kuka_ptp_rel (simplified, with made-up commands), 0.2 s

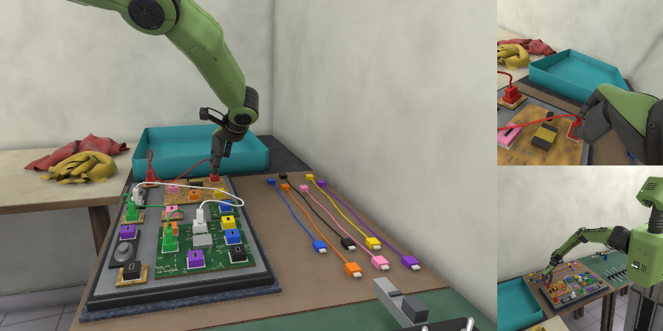R joints -48 73 54 41 90, 242 -631 75, 12 24 -96, 98 -18 8, 5, tips 15 33 124, 17 61 125, 7 45 62, -10 43 56. Torso joints 772. Base. Camera -572 -435 359, 89 -32 -32, -34 -94 -1

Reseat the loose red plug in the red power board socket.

PTP_REL {A1 0.54, A2 -0.41, A3 -0.37, A4 0.04, A5 3.47}
GRIP(0.0)
